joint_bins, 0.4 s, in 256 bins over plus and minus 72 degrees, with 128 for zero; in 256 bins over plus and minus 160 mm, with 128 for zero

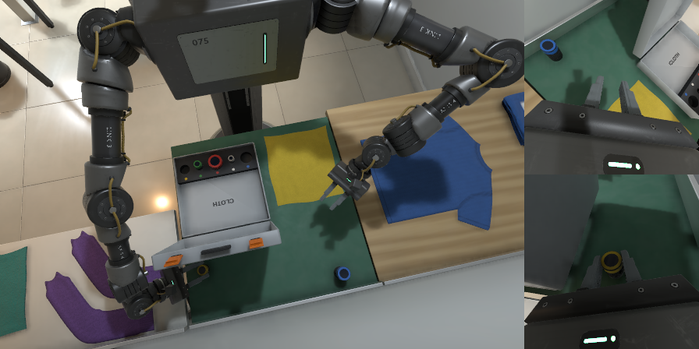R joints 65 20 -124 26 -10 80 -140, 588 -225 26, -23 82 -52, 96 27 0, 34. L joints 86 59 -123 125 -12 -19 -102, 467 210 148, 40 -58 -71, -82 -57 0, 29. Torso joints 809. Base. Camera 601 -17 1008, -29 5 -96, 20 98 -1

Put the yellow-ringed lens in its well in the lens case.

136 136 128 148 124 119 127 60 128 128 128 128 128 128 128 68 128 128 128 128
